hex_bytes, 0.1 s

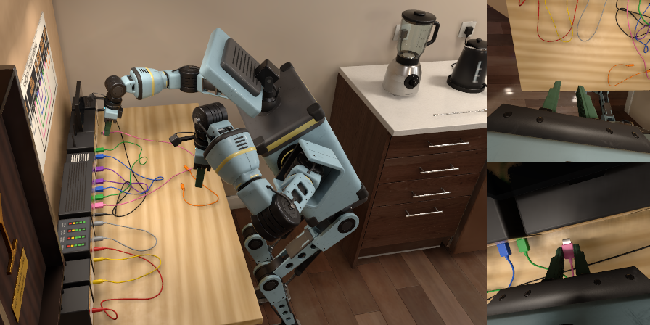R -517 1116 1697, -26 96 -6, -22 1 98, 19. L -86 863 1084, -14 99 0, 0 0 100, 31. Base. Camera 1184, 3 59 80, 100 -5 0

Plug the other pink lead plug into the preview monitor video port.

80480080A8037FC7F3E90800800800800800800B82800800800
